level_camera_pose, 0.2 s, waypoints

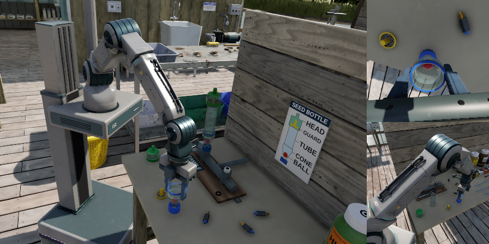R 25 592 663, 0 100 0, 78 -1 -63, 52. Camera 701, 4 46 89, 100 -8 0
R506648416500600500578499437052

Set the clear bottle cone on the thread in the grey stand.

R513641422500600500586500449048
